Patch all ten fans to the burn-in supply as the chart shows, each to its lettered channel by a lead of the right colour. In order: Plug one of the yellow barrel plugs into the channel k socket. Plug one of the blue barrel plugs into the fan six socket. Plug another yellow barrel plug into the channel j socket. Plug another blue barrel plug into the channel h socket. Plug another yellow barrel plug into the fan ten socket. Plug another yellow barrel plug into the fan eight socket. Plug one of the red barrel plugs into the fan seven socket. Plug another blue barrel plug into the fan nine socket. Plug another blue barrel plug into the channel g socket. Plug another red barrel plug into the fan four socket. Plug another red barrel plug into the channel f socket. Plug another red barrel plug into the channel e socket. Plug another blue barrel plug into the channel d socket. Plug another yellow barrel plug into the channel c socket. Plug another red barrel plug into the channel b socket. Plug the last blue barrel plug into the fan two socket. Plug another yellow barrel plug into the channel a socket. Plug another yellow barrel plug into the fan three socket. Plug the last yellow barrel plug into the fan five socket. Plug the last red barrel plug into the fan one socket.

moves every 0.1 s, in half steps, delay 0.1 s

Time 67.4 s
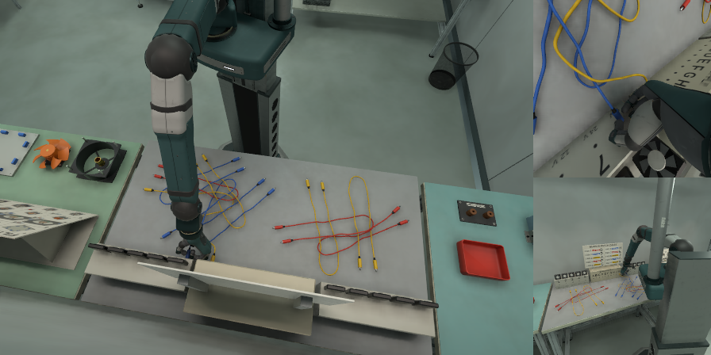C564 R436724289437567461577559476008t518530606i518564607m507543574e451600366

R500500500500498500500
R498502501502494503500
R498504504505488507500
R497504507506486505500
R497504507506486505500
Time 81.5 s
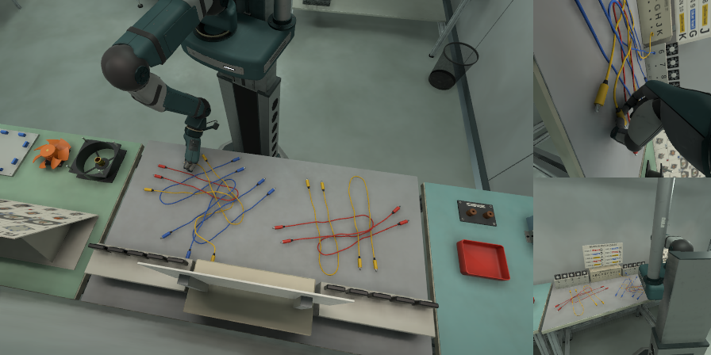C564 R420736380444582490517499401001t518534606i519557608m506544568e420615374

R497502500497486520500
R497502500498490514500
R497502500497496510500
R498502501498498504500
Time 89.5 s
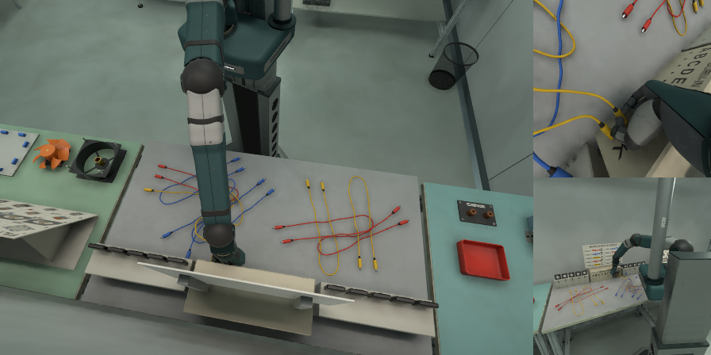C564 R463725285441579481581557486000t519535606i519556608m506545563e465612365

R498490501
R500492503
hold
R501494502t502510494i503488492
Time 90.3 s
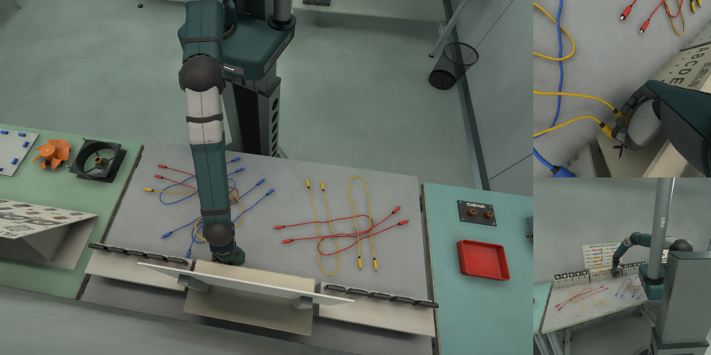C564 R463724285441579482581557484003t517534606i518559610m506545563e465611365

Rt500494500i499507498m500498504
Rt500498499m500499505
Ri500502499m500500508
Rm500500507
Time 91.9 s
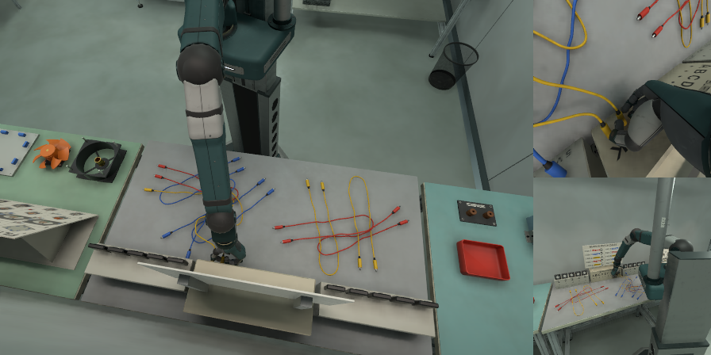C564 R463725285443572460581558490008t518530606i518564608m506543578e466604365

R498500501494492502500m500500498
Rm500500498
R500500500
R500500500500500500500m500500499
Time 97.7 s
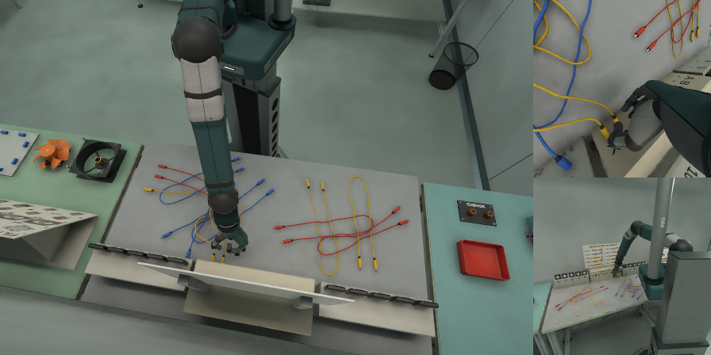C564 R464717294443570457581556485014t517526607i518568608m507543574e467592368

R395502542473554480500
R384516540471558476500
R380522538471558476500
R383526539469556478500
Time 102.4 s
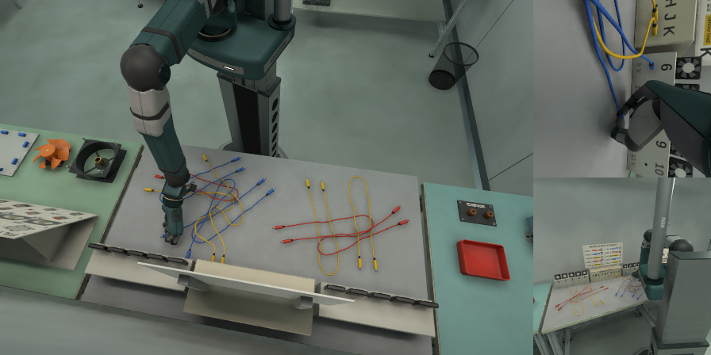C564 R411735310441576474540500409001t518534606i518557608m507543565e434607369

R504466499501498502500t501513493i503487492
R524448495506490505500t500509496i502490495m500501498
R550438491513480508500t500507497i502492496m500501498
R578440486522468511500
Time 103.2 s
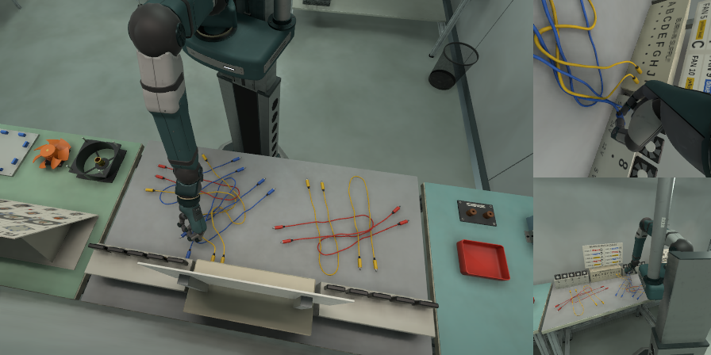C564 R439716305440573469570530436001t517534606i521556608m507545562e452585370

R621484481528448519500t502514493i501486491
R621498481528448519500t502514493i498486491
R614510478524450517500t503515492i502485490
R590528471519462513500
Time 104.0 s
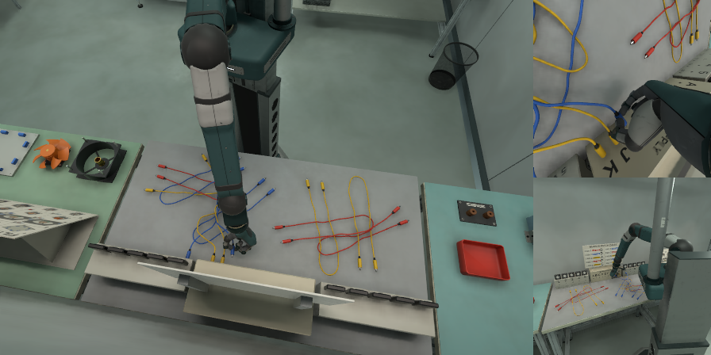C564 R472723293445572459582556488001t517534607i520556609m507545562e470595367

R500512486
R500506493t503514492i502487491
Rt502509495i501491494
Rt502507496i501493495
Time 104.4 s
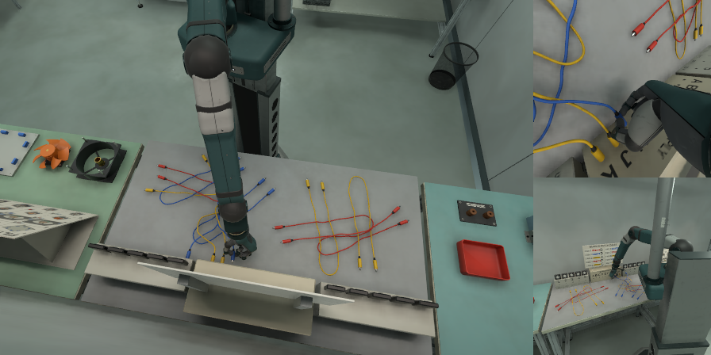C564 R472725290445572459582556488002t518534607i519555608m507545562e470600366

hold
hold
hold
R499496496503506498500
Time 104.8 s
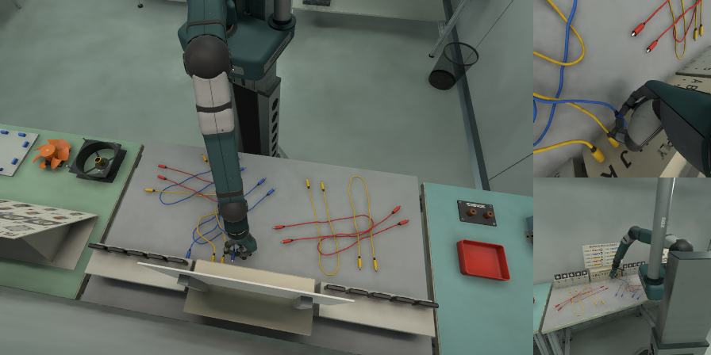C564 R472725290445572458582556488002t518534607i519556608m507545562e470600366

R501494492507512495500
R500494490508514494500
R502496489507514495500
R501496487505510497500
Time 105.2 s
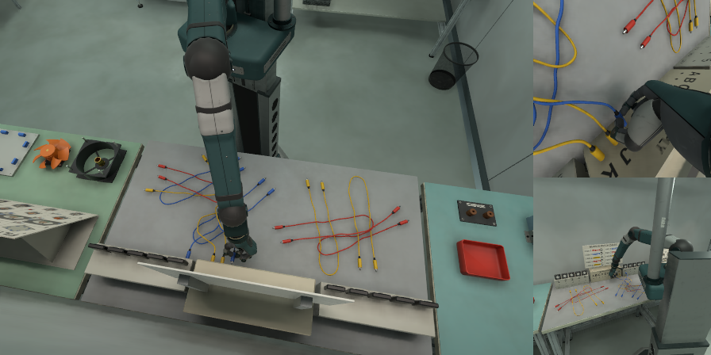C564 R472724288444576467583554482002t518534607i519556608m507545562e470602366

R499498488
R496500488
R498500487
R499498488
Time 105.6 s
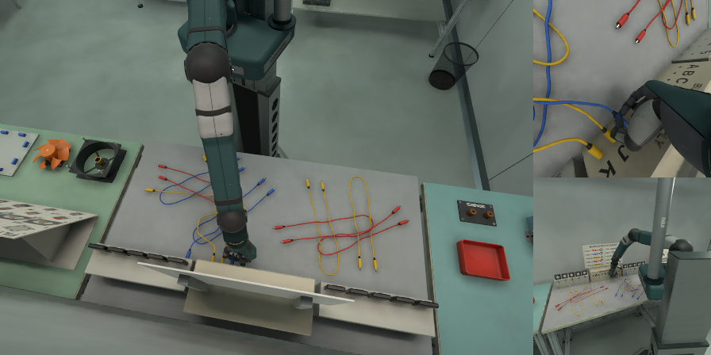C564 R472724286443577469582554482002t519534607i519556608m507545562e470605366

R497498490t500508496
Rt500510495i501491495
R499500496t500511494i502490494
Rt500513493i502489493
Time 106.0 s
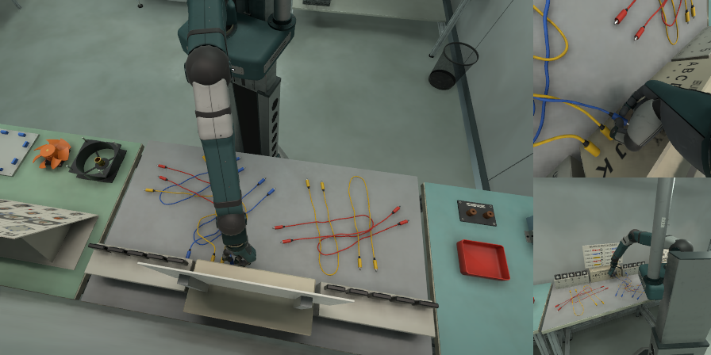C564 R471724285443577469582554482002t519533607i520555608m507545562e469606366

Rt500512494i501490494
Rt500508496i497494496
Rt500504498i498497499
Rt500501503i499501503m499498512
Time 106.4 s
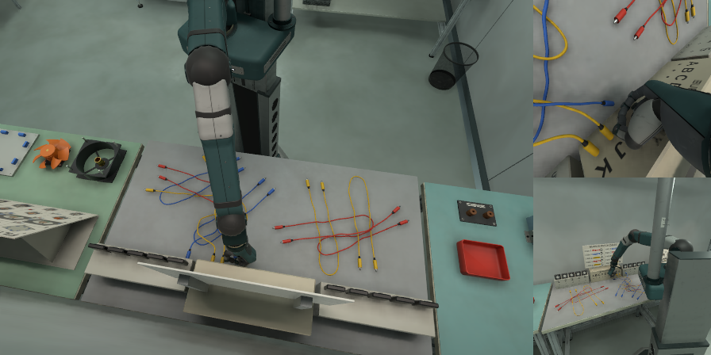C564 R471724284443577469582554482000t518540604i520551605m507545562e469606366

R500500503t500502502
R503500510t500503502i500500502
R502498513t500503499i500497499m500501503
Rt501505496i501494496m500500497
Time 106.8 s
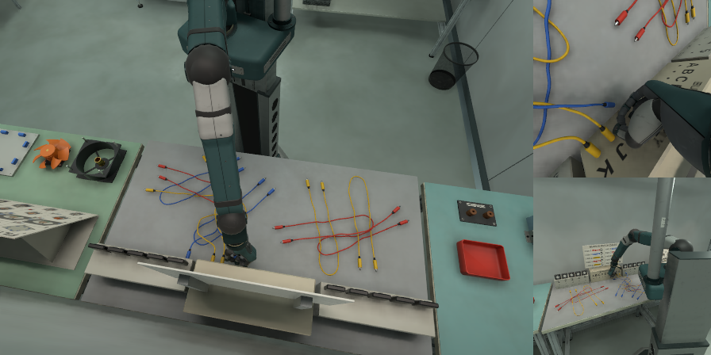C564 R472724286444577469583553482000t517540607i519552608m506543574e470604366

Rt500502498i500497498
Rm500500497
R500502507m500500497
R502502520
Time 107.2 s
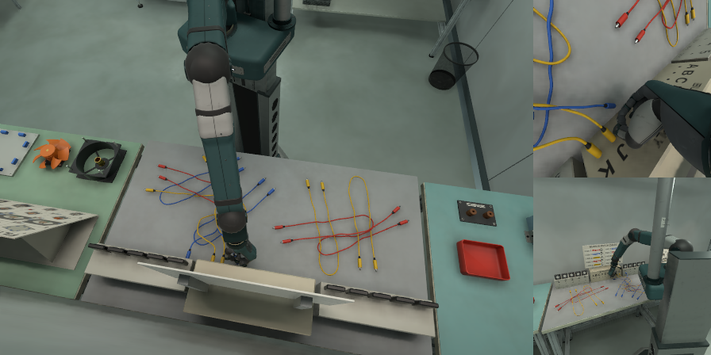C564 R472724287444577469583553482000t517540606i519551607m506543570e470604366

R505504531500498500500m500501498
R506506540t501502499i501499499
R506506543500498500500
R507506544500498500500t500501499
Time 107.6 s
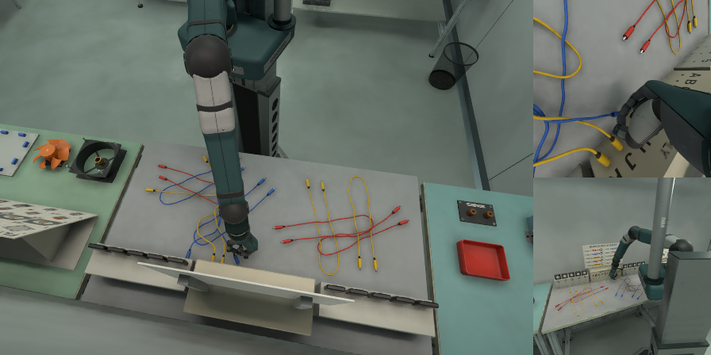C564 R473725293444577468583553482000t517540606i520551607m506544568e470600366

R507506544500498500500t500501499
R507506544500496500500
R507508544
R507508544500498500500
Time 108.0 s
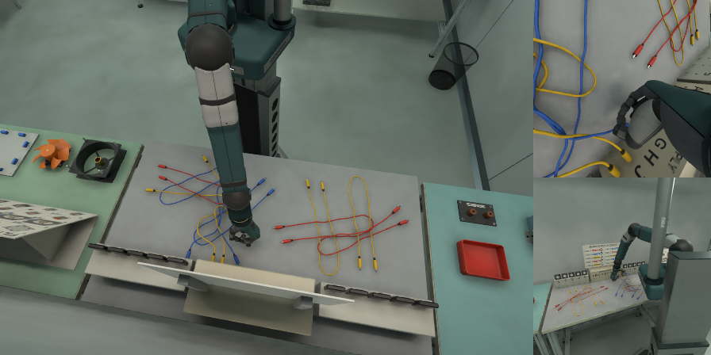C564 R475727304445576467583553484000t517540606i520551607m506544568e472594368

R506506543500498500500
R507506537500498500500
R505504531
R503504522503498500500
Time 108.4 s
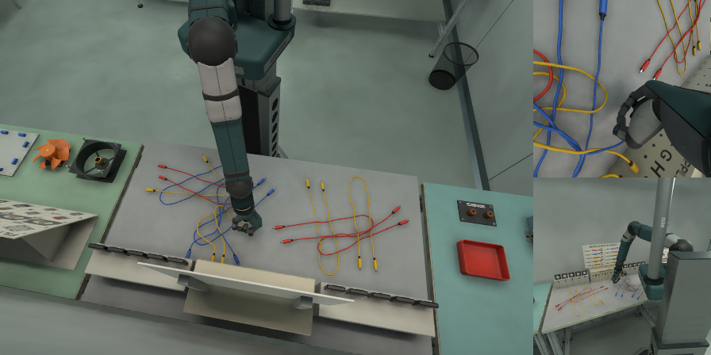C564 R476728312445576466583553485000t517540606i520551607m506544568e474592369

R502502513t501501499i499500500m500500501
Rt500495500i499506501m500500503
Rt500490499i498515501m500499505
Rt499486500i497517500m500500505
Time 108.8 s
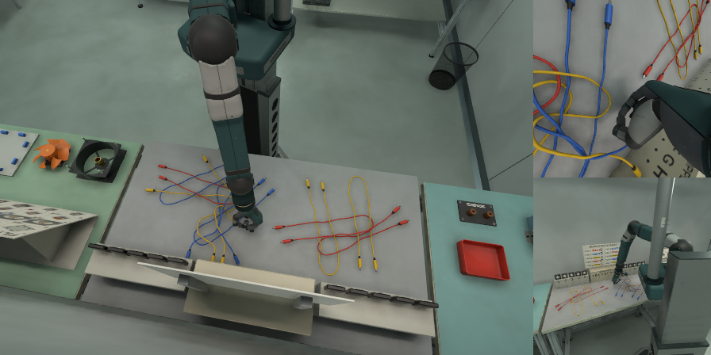C564 R476728314445577466583554487000t518537606i519555608m506544570e474591369

Rt500489501i498512500m500500503
Rt500494501m500500502
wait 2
Ri500499500
hold
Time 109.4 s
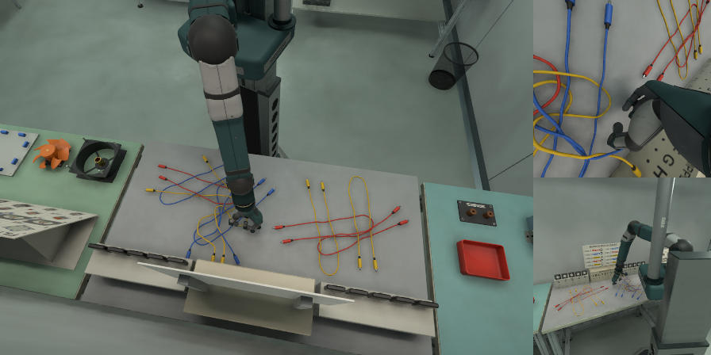C564 R476728314445577466583554487016t517525606i517569608m506543574e474591369

hold
R500488507498508497500
R500476514498518494500t499494500i499506499
R501462522499528488500t498488506i498516509
R500452527498540484500t498485514i498517516
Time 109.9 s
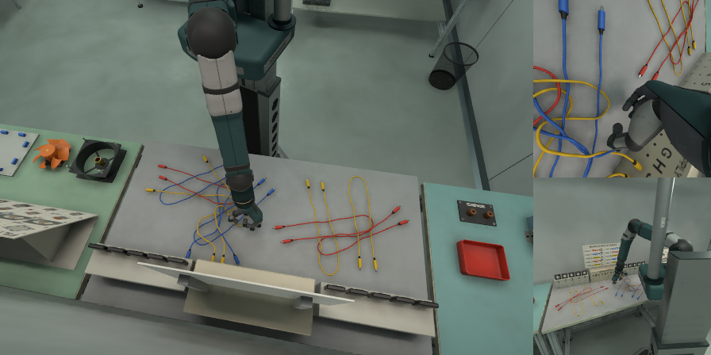C564 R476724317446579472584549476025t517520608i516575610m506543574e474586371

R496444525499552478500t499485515
R491442519499562474500
R488456501498570470500i501502502
R484474477497576468500i500502501
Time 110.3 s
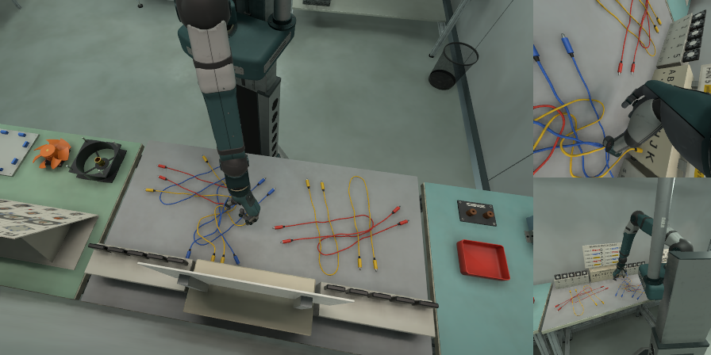C564 R476713322452587491575536444045t516505622i515587624m506543574e472577374

R478504445498574470500
R472530419498570470500
R472542412496560473500
R477542419497550478500
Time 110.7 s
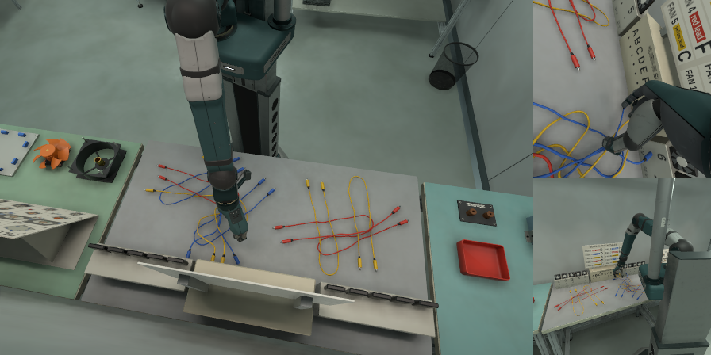C564 R471717307477597511537520409046t516505623i515589625m506543574e465584370

R482540437496536483500
R487536458496524488500
R493532476498514494500
R496528491
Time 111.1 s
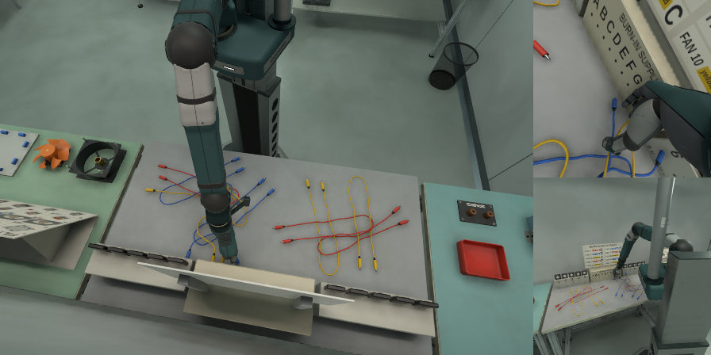C564 R469724297488598514520516403047t516505623i515589625m506543574e463594367

R499524498497500500500
R500522500
R505516504
R510510510499500498500
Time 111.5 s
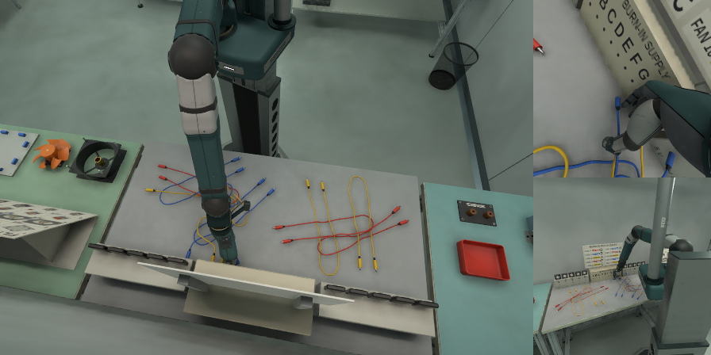C564 R469730297489598513519515403047t516505623i515589625m506543574e463600366

R514506517
R518502519500500497500
R520500518
R520498518500500497500
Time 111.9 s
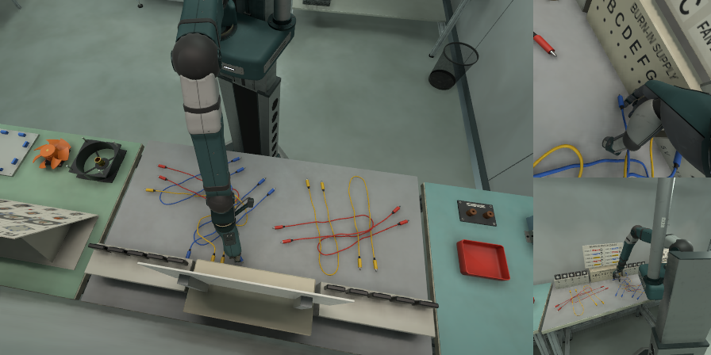C564 R472731300490599513519515403047t516505623i515589625m506543574e465599366

R518500519
R518500519500502497500
R521500519
R520500518502500499500
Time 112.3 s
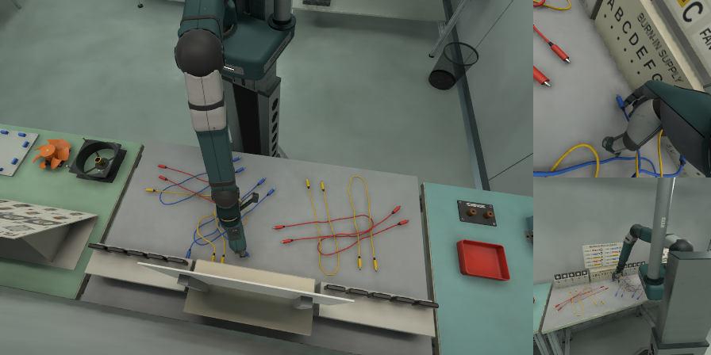C564 R477731305492599513518515403047t516505623i515589625m506543574e468597367

R520500518502500499500
R520498518500500497500
R518496519t500499501
R517492517500500497500
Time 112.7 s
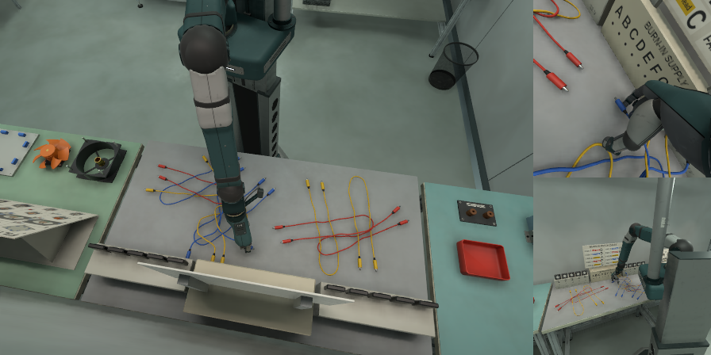C564 R481730308494599514519515403047t516505623i515589625m506543574e469596367

R512476511
R504458502
R500452500
R498458501
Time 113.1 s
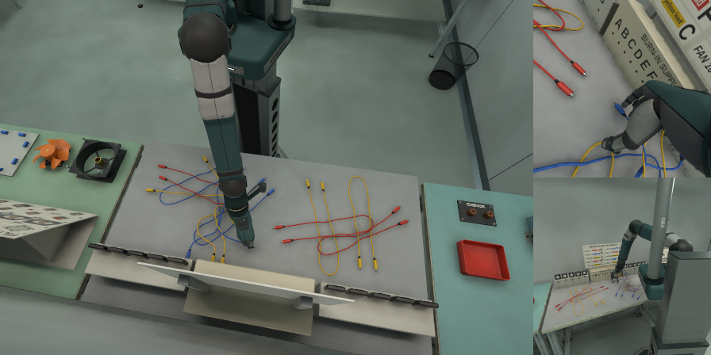C564 R482723310494599514519515403048t515504624i515589625m506543574e471588369

R498470501
R500480500
hold
R500498500
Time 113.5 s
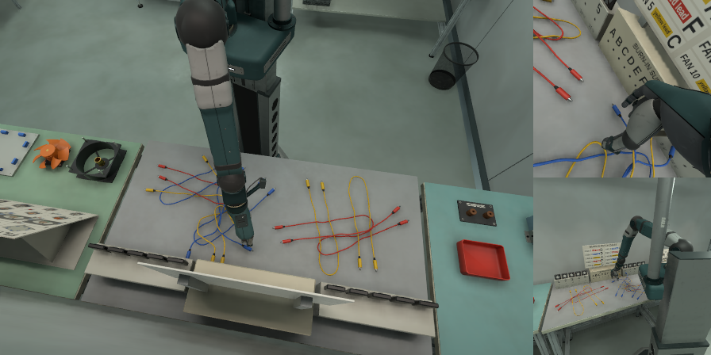C564 R482718310494599514519515403048t515504624i515589625m506543574e470584371

hold
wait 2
R498504494498506497500
R496512488495514493500
R496520481492522489500
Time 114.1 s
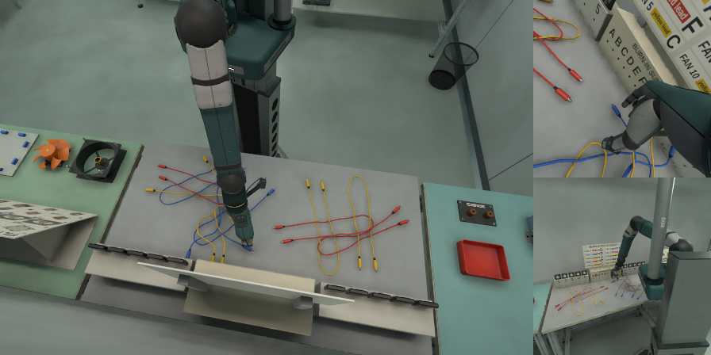C564 R482719309496599513516513402048t515504624i515589625m506543574e470585370

R494526475488528484500t500502498i500497495
R492532469486532480500t500508491i501488483
R492538469487534478500t500512483
R493540473489528481500t500510485i501491489
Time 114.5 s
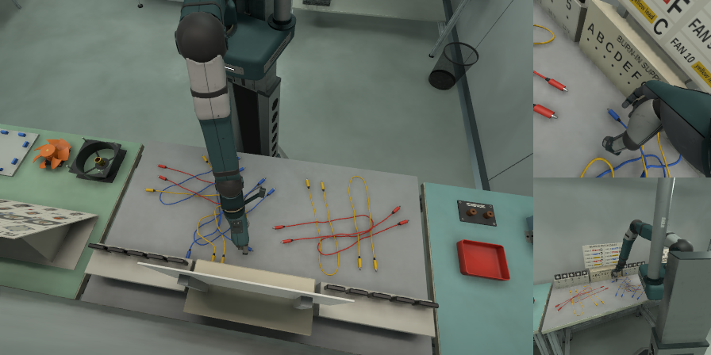C564 R482725303511599504496505400037t516510619i515579614m506543574e468594367

R495540482491518487500t501509491i502491497
R496536491494510492500t501509497i501495500
R498530497t501505499i501495500
R499522498i500497500
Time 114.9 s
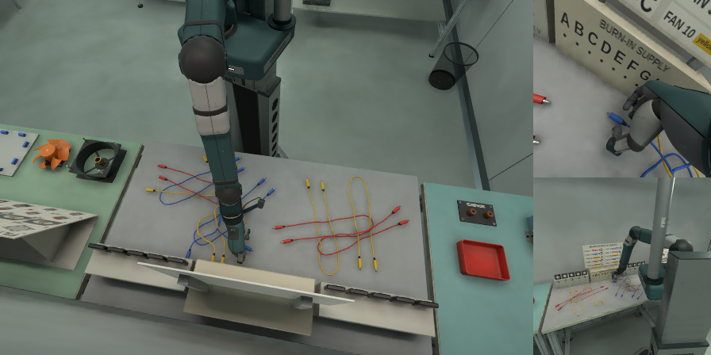C564 R481733299520598498484501401020t517522607i517571608m506543574e468603366

R500514500i500495500
R500506500t500501500i500495500
Rt500503500i500495500
Rt500504500i500495500
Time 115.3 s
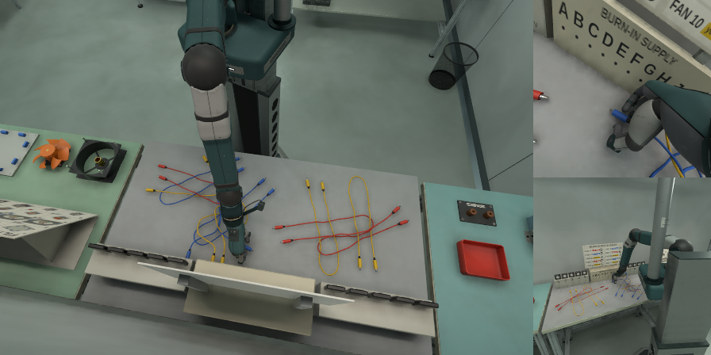C564 R481736299520598497484501401017t517523606i517566608m506543574e468605366

Rt501505500i501495500
Ri501495500
Rt501504500i501495500
Rt500504500i500495500
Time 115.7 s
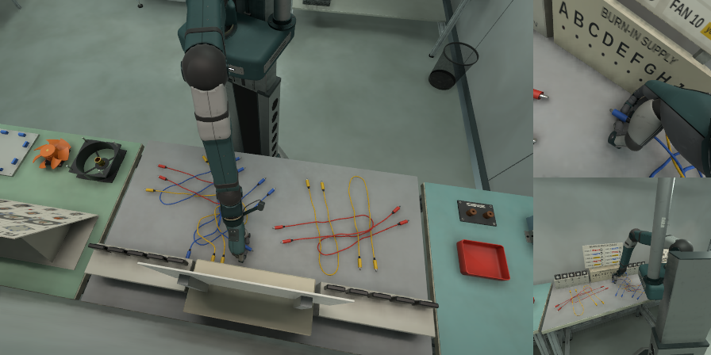C564 R481736299520598497484501401008t518529606i518560608m506543574e468605366

Rt500504500i501495500
Rt500504500i501495500
Rt500500499i500498499
Rt500502498i500497497m500500498
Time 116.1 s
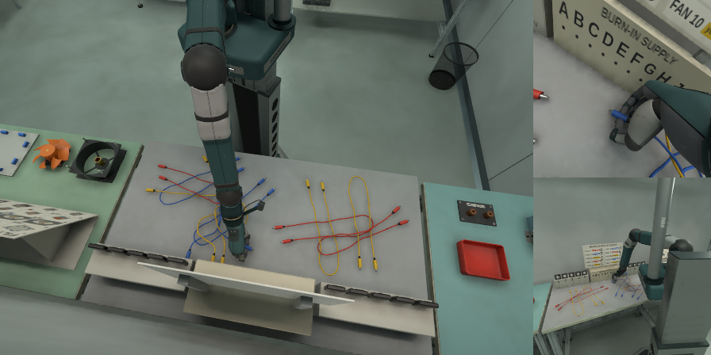C564 R481736299520598497484501401003t518532607i519556609m506543574e468605366

Rt501504497i501495496m500500497
Rm500500497
Rt500505498i501494497m500500497
Rm500500497
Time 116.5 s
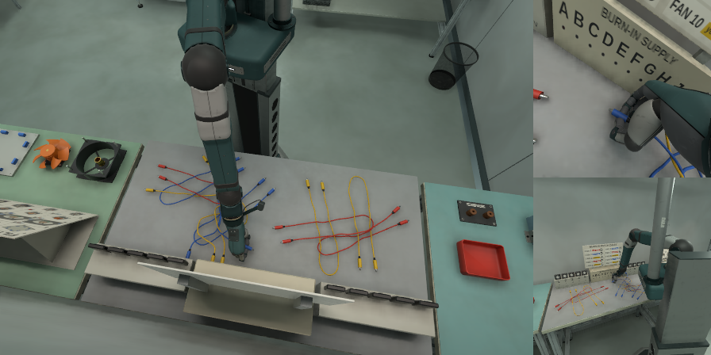C564 R481736299520598497484501401001t519533606i519555608m506544571e468605366

Rm500500497
Rm500500497
hold
Rt500505497i501492496m500500497
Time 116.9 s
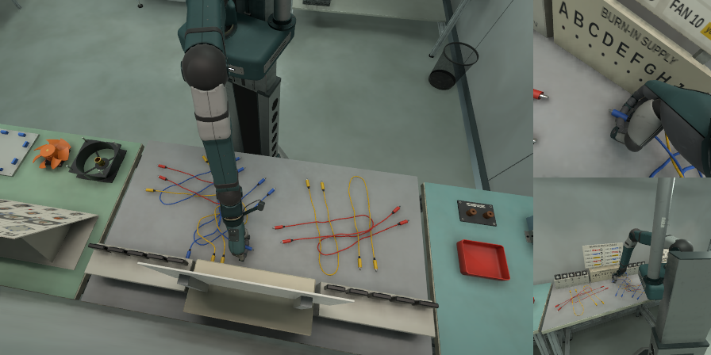C564 R481736299520598497484501401001t518534606i519556608m506544568e468605366

Rt501510495i503488493m500500497
R500498500t501513493i503485491
R500484500499500498500m500501498
R503468500498504497500t501514493i503485491m500501498
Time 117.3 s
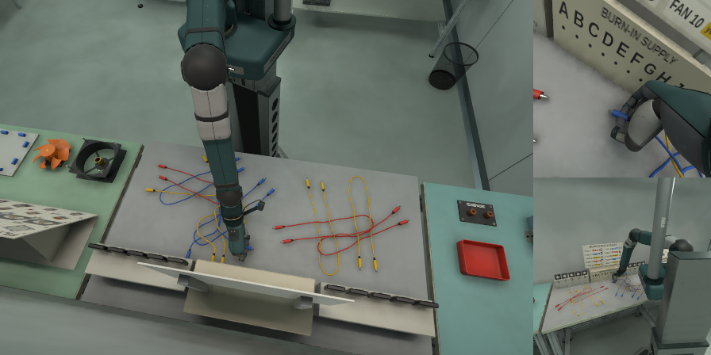C564 R481736299520598497484501401000t518535606i519555608m506544565e468605366

R515458497494512487500
R530460494488522476500
R544470489483532463500
R554482486483538451500
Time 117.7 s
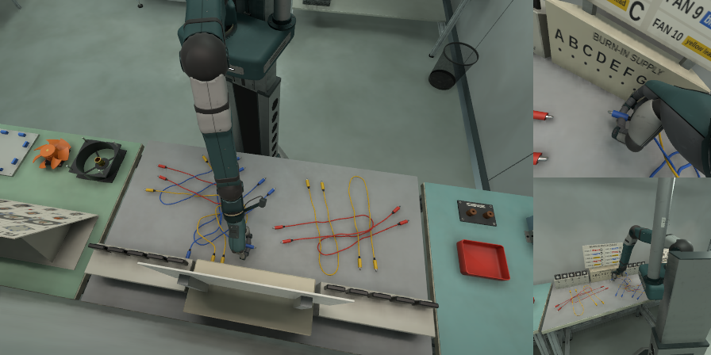C564 R486727297532594487472497404000t517535605i519555608m506545563e470599367

R554492486486538446500
R542498490492540444500
R519500492508544445500
R497500495521546451500t504513494i503484489
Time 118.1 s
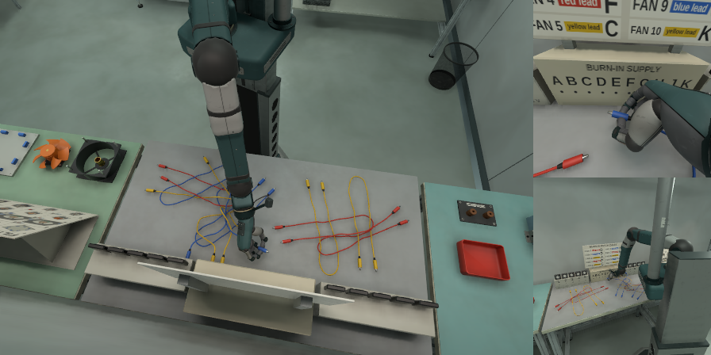C564 R497725294557576469448504415000t516535605i519555608m506545563e474603367

R486498498528546453500
R484498499530550456500
R486498500529552458500
R486498500528552460500
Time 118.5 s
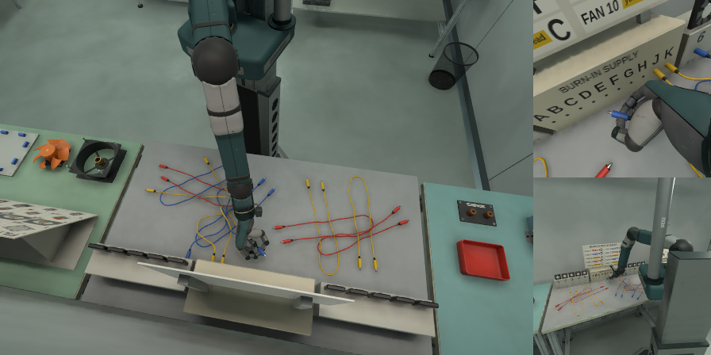C564 R496724293568560459429541442000t517535605i519555608m506545563e474601367

R487498499528552463500t502514493i503484490
R489498498526550467500
R490498500522544472500
R492498499518538477500
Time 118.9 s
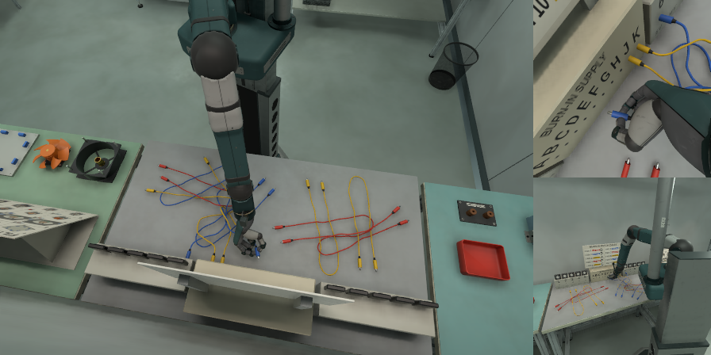C564 R493723292564550442431571486000t517535605i519555609m506545563e474598367

R492504489514528485500
R493512480509518491500
R495514482
R495510486502502499500
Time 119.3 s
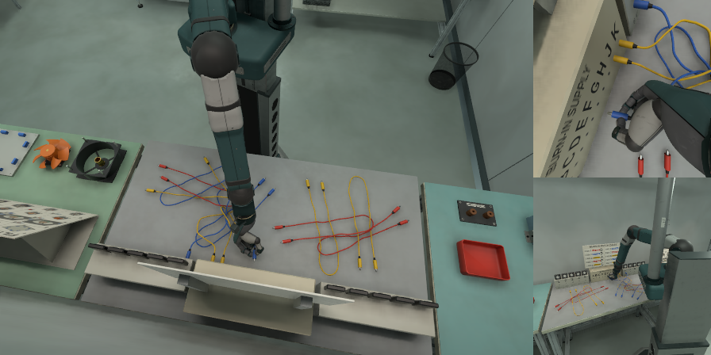C564 R491725289558549435438578504000t517535605i519555609m506545563e474601367

R497504492
hold
R500500500
hold
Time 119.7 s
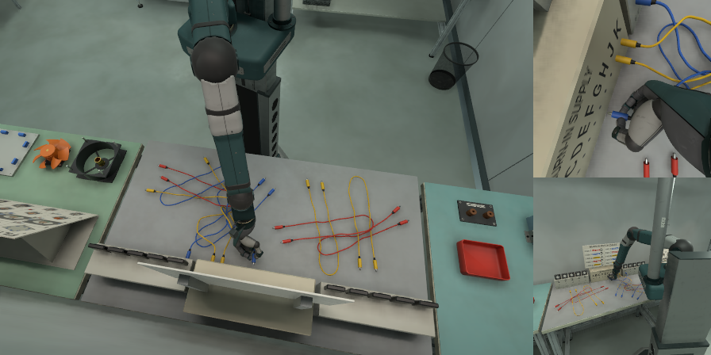C564 R491726288557550435438578505000t517535605i519555609m506545563e473602367

hold
hold
hold
hold
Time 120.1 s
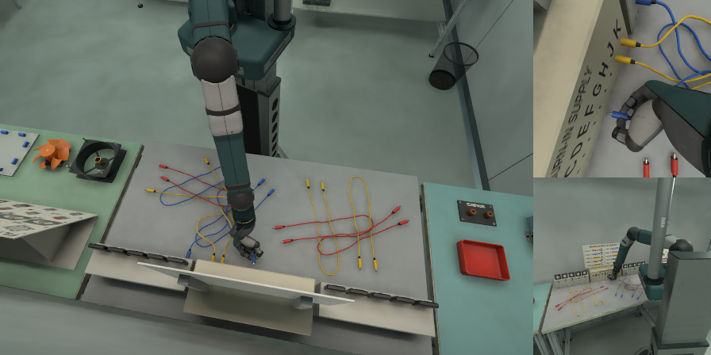C564 R491726288557550435438578505000t517535605i519555609m506545563e473602367

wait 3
R498500497502506496500
R498500494505512494500
R499500491510516493500
R500500490510516493500
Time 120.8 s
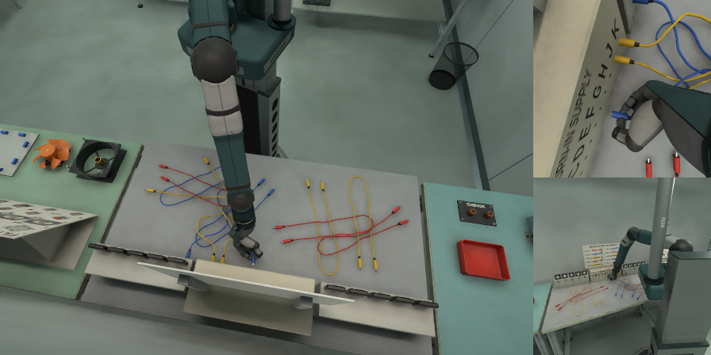C564 R491726287556549433440580509000t517535605i519555609m506545563e473602367

R500500490508514494500
R499500491507512495500
R497500490505508497500
R497500490
